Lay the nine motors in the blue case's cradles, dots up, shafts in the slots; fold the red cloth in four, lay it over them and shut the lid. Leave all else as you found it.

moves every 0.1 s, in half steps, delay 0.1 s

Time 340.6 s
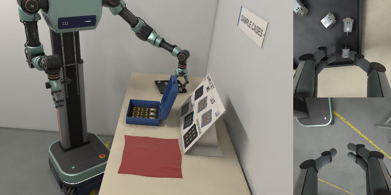C528 R391677553500600500560500420023t500479645i512520647m488520647e345640615 L569701675500600500600500504029t500524646i512478647m488478647e500614702

L503502501
L498506501
L496506500
L496506500
hold
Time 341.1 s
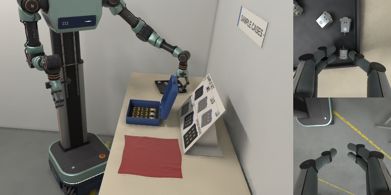C528 R391677553500600500560500420023t500479645i512520647m488520647e345640615 L570703675500600500600500504029t500524646i512478647m488478647e500614699

L498500501
hold
hold
Lt500495500i500504500m500504500
Lt500494500i500505500m500505500
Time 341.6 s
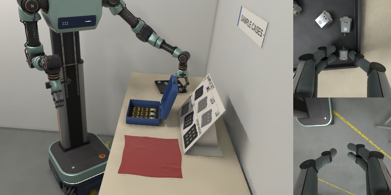C528 R391677553500600500560500420023t500479645i512520647m488520647e345640615 L570704675500600500600500505029t500524646i512478647m488478647e500614699

Lt500494500i500505500m500505500
Lt500494500i500505500m500505500
Lt500498500i500505500m500505500
Lt500497498i500502499m500502499
Lt500493497i500504498m500504498
Lt500491497i500504498m500504498
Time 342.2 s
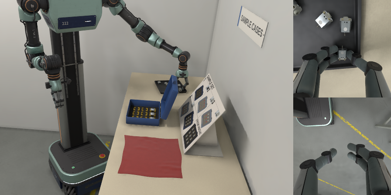C528 R391677553500600500560500420023t500479645i512520647m488520647e345640615 L570703675500600500600500505018t500519646i512483647m488484647e500614699

Lm500505498
Li500505498
L497494499
L498482501
L496468500
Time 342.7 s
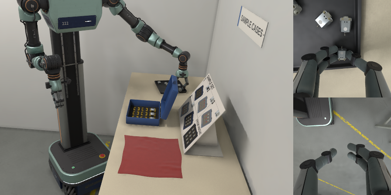C528 R391677553500600500560500420023t500479645i512520647m488520647e345640615 L570703675500600500600500505017t500517646i512482646m488483647e500614699

L490454494499494498500
L481444480499488498500
L463446458500476500500
L445456438500466500500
L433470424498458501500
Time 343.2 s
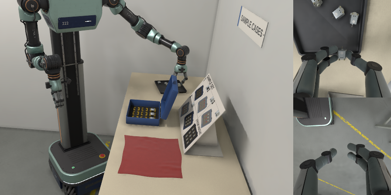C528 R391677553500600500560500420023t500479645i512520647m488520647e345640615 L565691669501600501599499517017t500517646i512482646m488483647e499611708

L430480418498454501500
L428488413499452503500
L428492413501452502500
L428494413500452500500
L428494413500450500500
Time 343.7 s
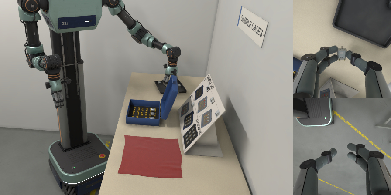C528 R391677553500600500560500420023t500479645i512520647m488520647e345640615 L547688647500600501583499555017t500517646i512482646m488483647e493619705

L426494414498450501500
L428496413498452501500
L426498414500452500500
L429496415500452500500
L428498413500452500500
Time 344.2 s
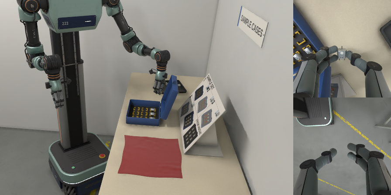C528 R391677553500600500560500420023t500479645i512520647m488520647e345640615 L528687624500600500551500586017t500517646i512482646m488483647e480631688

L429502415500452500500
L431508420500454500500
L439514427500458500500
L452524443500468500500
L465532461499478498500
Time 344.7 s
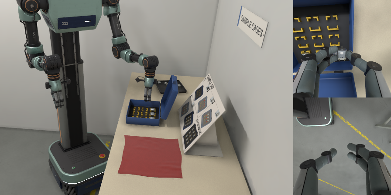C528 R391677553500600500560500420023t500479645i512520647m488520647e345640615 L511690602500600500512500599017t500517646i512482646m488483647e464636667

L481534480497488499500
L492528493
L498516501500498500500
hold
hold
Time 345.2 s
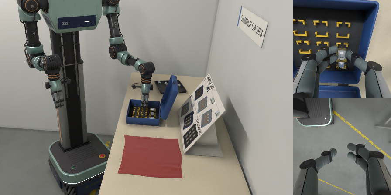C528 R391677553500600500560500420023t500479645i512520647m488520647e345640615 L508697598501600500504500600017t500517646i512482646m488483647e460636662

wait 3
L501500502
hold
L501498502
hold
hold
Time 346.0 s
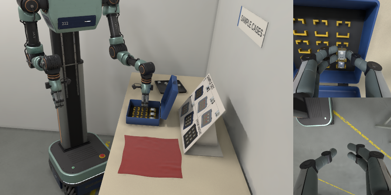C528 R391677553500600500560500420023t500479645i512520647m488520647e345640615 L508697598501600500504500600017t500517646i512482646m488483647e460636662

L496506502500506500500
L495514503500512500500
L496518502
L498514501
L498510501
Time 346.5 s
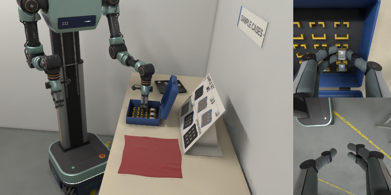C528 R391677553500600500560500420023t500479645i512520647m488520647e345640615 L508700599500600500509500600017t500517646i512482646m488483647e460636662

L499508503
L499504503
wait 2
Lt500497499i500503499m500503499
Lt500501500i500501500m500501500
Lt500502500i500498500m500498500
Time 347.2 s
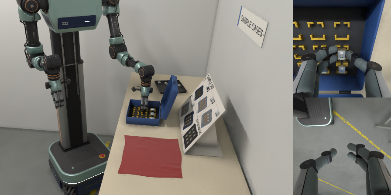C528 R391677553500600500560500420023t500479645i512520647m488520647e345640615 L508702599500600500509500600018t500517646i512482646m488483647e460636662

Lt500502500i500497500m500497500
Lt500503500i500495500m500495500
Lt500504500
Lt500504500i500499500
hold
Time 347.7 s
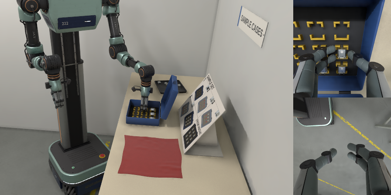C528 R391677553500600500560500420023t500479645i512520647m488520647e345640615 L508702599500600500509500600027t500522646i512477647m488478647e460636662

hold
hold
L498490501
L498476501
L502462508500502500500
L508450521500506500500
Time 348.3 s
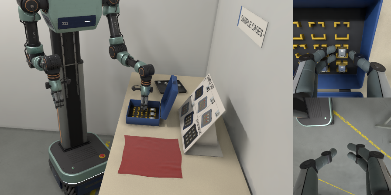C528 R391677553500600500560500420023t500479645i512520647m488520647e345640615 L508700599500600500509500600029t500524646i512478647m488478647e460636662

L518448545500510500500
L527458572500516500500
L537472593500520500500
L542484602501522502500
L543492606501522502500
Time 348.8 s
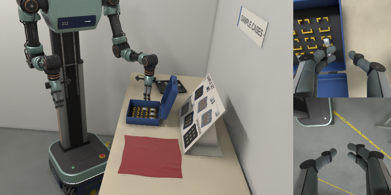C528 R391677553500600500560500420023t500479645i512520647m488520647e345640615 L513689612501600500521500598029t500524646i512478647m488478647e465637676

L544496607500524500500
L541498605500524500500
L543500608500524500500
L543500608500524500500
L543500608501524502500
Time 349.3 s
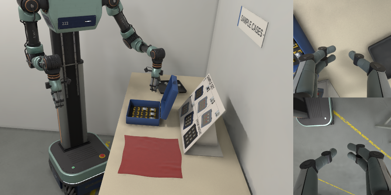C528 R391677553500600500560500420023t500479645i512520647m488520647e345640615 L525688640501600500541500591029t500524646i512478647m488478647e480627706

L543500606501522502500
L544502607500522500500
L542502607500524500500
L540502607500524500500
L538502604500522500500
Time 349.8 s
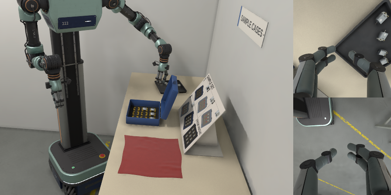C528 R391677553500600500560500420023t500479645i512520647m488520647e345640615 L537689668500600501560500580029t500524646i512478647m488478647e494601728

L536504600500522500500
L529510586499518498500
L520518573499514498500
L510524551500510500500
L503526528500506500500
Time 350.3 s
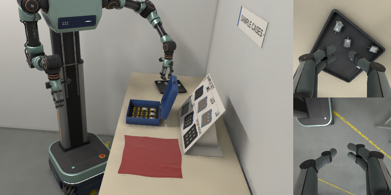C528 R391677553500600500560500420023t500479645i512520647m488520647e345640614 L546692692500600500573500569029t500524646i512478647m488478647e501581733

L498520510
hold
L497500499
hold
hold
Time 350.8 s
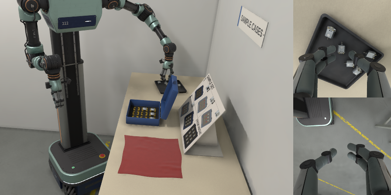C528 R391677553500600500560500420023t500479645i512520647m488520647e345640614 L546696696500600500575500567029t500524646i512478647m488478647e498587734

hold
L496498502
L496498500
L496496500
hold
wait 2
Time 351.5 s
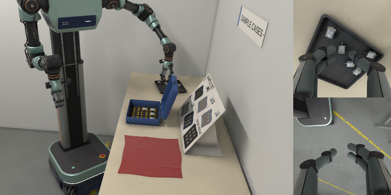C528 R391677553500600500560500420023t500479645i512520647m488520647e345640614 L546696696500600500575500567029t500524646i512478647m488478647e498587734

L498508501
L498520501
L496526500
L496524500
L497520499
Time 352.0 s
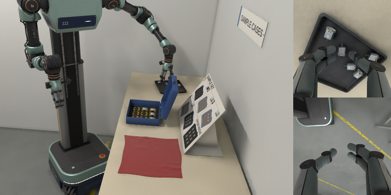C528 R391677553500600500560500420023t500479645i512520647m488520647e345640614 L546700696500600500575500567029t500524646i512478647m488478647e495593733

L497514499500500500500
L496506500
hold
Lt500500499
L498498501
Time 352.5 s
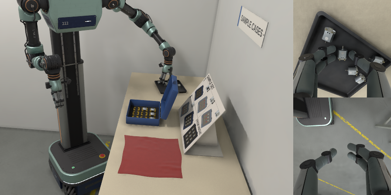C528 R391677553500600500560500420023t500479645i512520647m488520647e345640614 L546704696500600500575500567029t500524646i512478647m488478647e492598732

Lt500494500i500504500m500505500
Lt500495500i500505500
Lt500495500i500505500m500505500
Lt500495500i500505500m500506500
Lt500499500i500505500m500506500
Lt500498499i500501499m500502499
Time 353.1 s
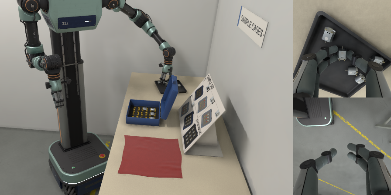C528 R391677553500600500560500420023t500479645i512520647m488520647e345640614 L546704696500600500575500567018t500518646i512483647m488483647e492598732

Lt500494497i500503498m500503498
Lt500492497i500503498m500503498
Lm500504498
Li500505499m500505498
L497494499
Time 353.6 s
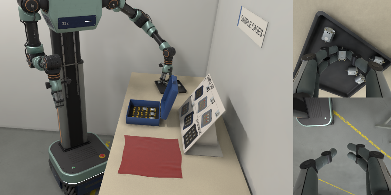C528 R391677553500600500560500420023t500479645i512520647m488520647e346640615 L546704696500600500575500567017t500517645i512483646m488483647e492598732

L498482501
L497466499
L496452488500498500500
L490444471500494500500
L479448444500488500500
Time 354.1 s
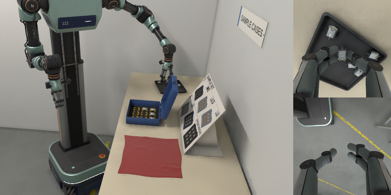C528 R391677553500600500560500420023t500479645i512520647m488520647e345640614 L546697694500600500574500567017t500517645i512483647m488483646e496590734

L468456418500484500500
L462470401500480500500
L460482393500478500500
L458490389498476501500
L459492391500476500500
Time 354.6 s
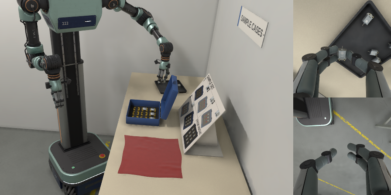C528 R391677553500600500560500420023t500479645i512520647m488520647e345640614 L537689670500600500561500579017t500517645i512483647m488483646e496595731

L459494391500478500500
L458494389500478500500
L459494391500478500500
L457494392500478500500
L458496393499478498500
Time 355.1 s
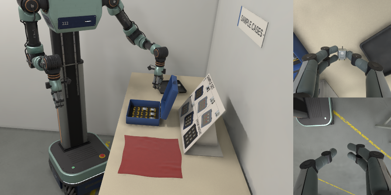C528 R391677553500600500560500420023t500479645i512520647m488520647e346640615 L527687641500600500544500590017t500517645i512483647m488483646e483624709

L458498393499478498500
L459498391500476500500
L459496391500476500500
L459498391500478500500
L460500393500478500500
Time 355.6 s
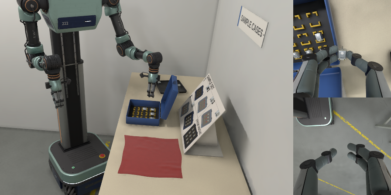C528 R391677553500600500560500420023t500479645i512520647m488520647e345640615 L517687612500600500523500597017t500517645i512483647m488483646e470636678

L462506396499478498500
L465512406499480498500
L470524426500484500500
L480532450500490500500
L488534472499494498500
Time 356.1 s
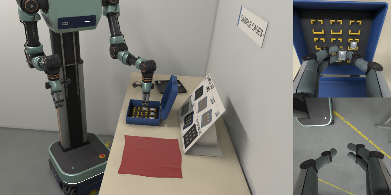C528 R391677553500600500560500420023t500479645i512520647m488520647e345640615 L508692588500600501506499600017t500517645i512483647m488483646e462633654

L495528489
L499516498
hold
L499498503
hold
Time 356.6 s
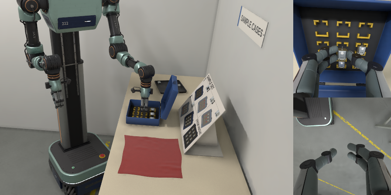C528 R391677553500600500560500420023t500479645i512520647m488520647e345640615 L507697585500600500505500600017t500517645i512483647m488483646e461632650

hold
hold
hold
L502498504
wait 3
L496508500
L495518498500502500500i500506498
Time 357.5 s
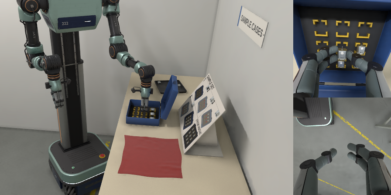C528 R391677553500600500560500420023t500479645i512520647m488520647e345640615 L508697586500600500505500600017t500517645i512483647m488483646e461632650

L496518500
L498512501
L498510501
L498508501
hold
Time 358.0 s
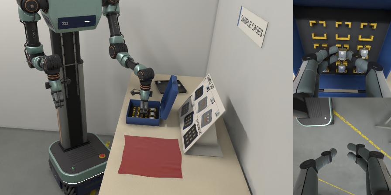C528 R391677553500600500560500420023t500479645i512520647m488520647e345640615 L507701585500600500506500600017t500518645i512483647m488483646e461632650

L499500503
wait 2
Lt500496498i500504498m500503499
Lt500499500i500501500m500501500
Lt500501500i500499500m500499500
Lt500502500i500498500m500498500
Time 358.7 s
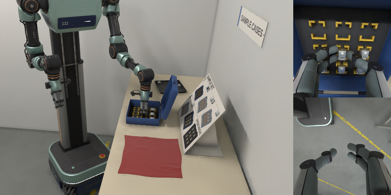C528 R391677553500600500560500420023t500479645i512520647m488520647e345640615 L507702585500600500506500600018t500518645i512483646m488483646e461632650

Lt500503500i500496500m500496500
Lt500503500i500496500m500496500
hold
hold
L498494501t500501500i500499500
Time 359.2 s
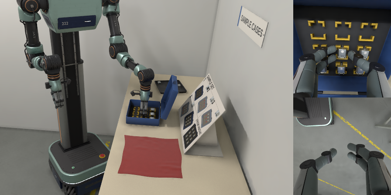C528 R391677553500600500560500420023t500479645i512520647m488520647e345640615 L507702586500600500506500600026t500522645i512479646m488479647e461632650

L498482501
L499468503
L505454515500498500500
L515448535500496500500
L528454562500492500500
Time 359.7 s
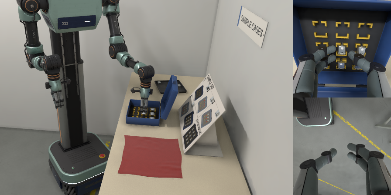C528 R391677553500600500560500420023t500479645i512520647m488520647e345640615 L507696586500600500505500600027t500523645i512478646m488478647e461633651

L538466586500490500500
L545480600500488500500
L549488607499486503500
L549492607499486503500
L549494607500486500500
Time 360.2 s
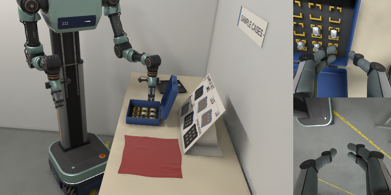C528 R391677553500600500560500420023t500479645i512520647m488520647e345640615 L518688608500600500495500600028t500523645i512478646m488478647e469636671

L550496609502486499500
L550498609500486500500
L550498609500486500500
L550498609500486500500
L551498607500486500500
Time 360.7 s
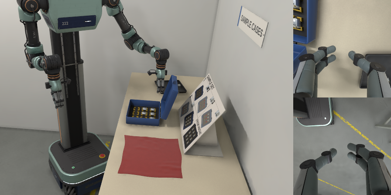C528 R391677553500600500560500420023t500479645i512520647m488520647e345640615 L531688637500600500483500599028t500523645i512478646m488478647e483627700

L551498607500486500500
L552496608500486500500
L550496605500486500500
L550498605500486500500
L549498607500486500500
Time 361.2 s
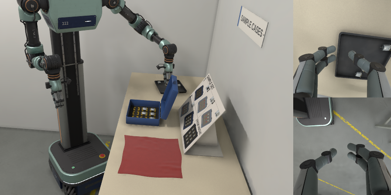C528 R391677553500600500560500420023t500479645i512520647m488520647e345640615 L545687665500600500470500596028t500523645i512478646m488478647e495606722

L550498609500486500500
L548500606500486500500
L548506601500486500500
L544512592500488500500
L535522579500490500500
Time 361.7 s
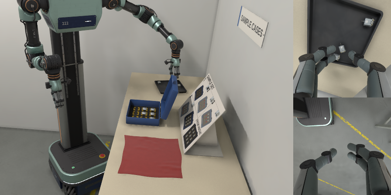C528 R391677553500600500560500420023t500479645i512520647m488520647e345640614 L558688692500600500458500591028t500523645i512478646m488478647e501589729

L523530556500492500500
L512532532
L503526514502498499500
L500516504
hold
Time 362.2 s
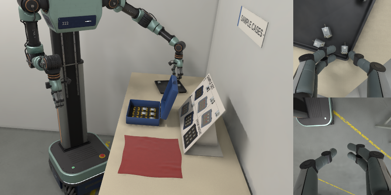C528 R391677553500600500560500420023t500479645i512520647m488520647e345640614 L564696705499600499453500588028t500523645i512478646m488478647e499598726

hold
hold
hold
hold
L496496500
hold
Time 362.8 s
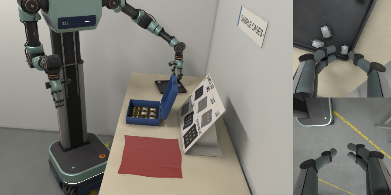C528 R391677553500600500560500420023t500479645i512520647m488520647e345640614 L565697705499600500453500588028t500523645i512478646m488478647e498599725

hold
hold
L500506500
L500516500499500498500
L497520499
L499514498
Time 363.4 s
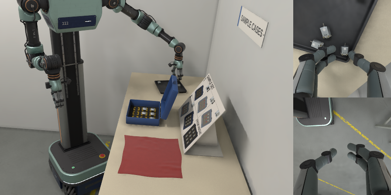C528 R391677553500600500560500420023t500479645i512520647m488520647e345640614 L565699705500600499453500588028t500523645i512478646m488478647e498600724

L499508494
L499500489
L497498486
L499498485
L501498484
